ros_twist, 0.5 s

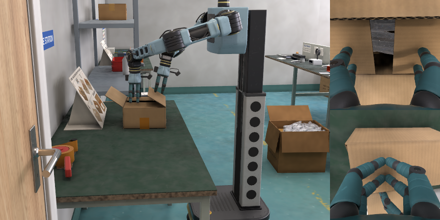R 388 -20 911, 25 12 -96, 4 99 14, 0, tips 19 -6 130, 19 8 130, -19 7 130, -19 -6 129. L 518 30 885, 0 -1 -100, 10 100 -1, 112, tips 19 66 131, 19 -66 131, -19 -66 131, -19 66 131. Base. Camera 519 2045 1328, -8 -97 -25, -100 8 -1

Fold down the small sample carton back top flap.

right_twist: {linear: {x: 0.018, y: -0.002, z: -0.028}, angular: {x: -0.01, y: -0.15, z: 0.00}}
right_gripper: {position: 0.000}
right_thumb: {thumb_x: -0.001, thumb_y: 0.023, thumb_z: -0.010}
right_index: {index_x: 0.000, index_y: -0.032, index_z: -0.019}
right_middle: {middle_x: 0.000, middle_y: -0.033, middle_z: -0.021}
right_ring: {ring_x: 0.000, ring_y: 0.035, ring_z: -0.019}
left_twist: {linear: {x: 0.043, y: 0.039, z: 0.130}, angular: {x: -0.03, y: -0.07, z: -0.73}}
left_gripper: {position: 0.112}
left_thumb: {thumb_x: 0.000, thumb_y: 0.000, thumb_z: 0.000}
left_index: {index_x: 0.000, index_y: 0.000, index_z: 0.000}
left_middle: {middle_x: 0.000, middle_y: 0.000, middle_z: 0.000}
left_ring: {ring_x: 0.000, ring_y: 0.000, ring_z: 0.000}
cmd_vel: {linear: {x: 0.000, y: 0.000}, angular: {z: 0.000}}
